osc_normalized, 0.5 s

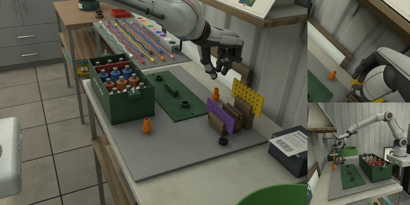R 820 -7 191, 23 8 -97, 93 29 25, 13, tips 21 50 177, 34 84 178, 9 84 178, -14 57 94, -30 55 84. Base. Camera 321 -763 612, 30 80 -52, 94 -35 0

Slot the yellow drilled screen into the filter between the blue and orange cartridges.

[0.400, -0.474, -0.032, -0.002, -0.024, -0.359, 0.80, 0.000, 0.000, 0.000, 0.000, 0.000, 0.000, 0.000, 0.000, 0.000, 0.000, 0.000, 0.000, 0.000, 0.000, 0.000, 0.000, 0.000, 0.000]
